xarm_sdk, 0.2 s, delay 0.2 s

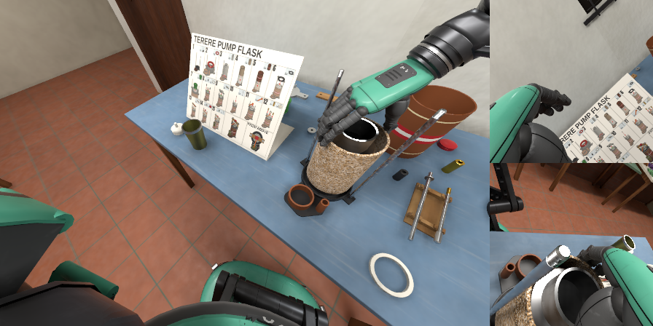R 478 -95 184, 0 0 -100, -43 90 0, 96, tips 15 -18 120, 21 114 119, 4 113 123, -12 109 121, -28 106 101. L 431 371 471, 30 -21 -93, -76 54 -36, 96, tips 15 12 123, 21 -106 124, 4 -106 125, -13 -107 122, -28 -104 102. Base. Head 19 41. Camera 179 27 448, 53 24 -81, 31 -95 -8
right.set_servo_cartesian([477.9, -95.0, 184.4, 179.9, 0.2, -154.5])
right.set_gripper_position(850)
right.move_thumb(15.2, -18.2, 119.7)
right.move_index(21.1, 114.3, 118.8)
right.move_middle(4.3, 112.6, 123.3)
right.move_ring(-12.3, 108.7, 120.9)
right.move_little(-28.5, 106.3, 101.0)
left.set_servo_cartesian([431.4, 370.7, 471.1, -158.8, 0.2, -125.3])
left.set_gripper_position(850)
left.move_thumb(15.1, 12.0, 123.1)
left.move_index(21.1, -105.7, 124.2)
left.move_middle(4.0, -106.2, 125.3)
left.move_ring(-12.5, -106.9, 121.5)
left.move_little(-28.1, -104.4, 102.2)
base.move(0.0, 0.0, 0.0)
head.move(18.9, 41.3)

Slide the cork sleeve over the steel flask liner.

right.set_servo_cartesian([477.7, -94.8, 182.4, 180.0, 0.3, -154.5])
right.move_thumb(11.5, -5.2, 122.7)
right.move_index(19.8, 105.0, 122.3)
right.move_middle(4.1, 98.8, 125.8)
right.move_ring(-10.3, 102.7, 122.9)
right.move_little(-28.5, 106.4, 101.3)
left.set_servo_cartesian([431.5, 370.8, 471.0, -158.9, 0.2, -125.3])
base.move(0.1, 0.0, 0.0)
